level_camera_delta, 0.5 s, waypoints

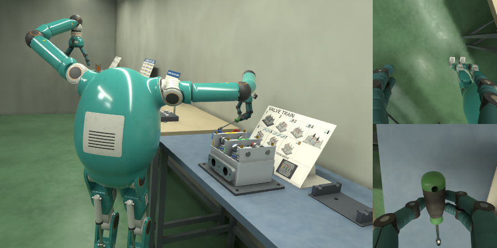R 356 377 1792, -2 100 9, 54 8 -84, 25, tips 0 -21 145, 12 21 146, -12 21 146. L -645 145 1913, 0 100 0, 98 0 -19, 126, tips 0 75 145, 12 -74 147, -12 -74 147. Base. Camera 1400, 2 24 97, 100 -7 0

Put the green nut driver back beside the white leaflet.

R580586426465520513485t500528487i500477491m500476490 L500500500
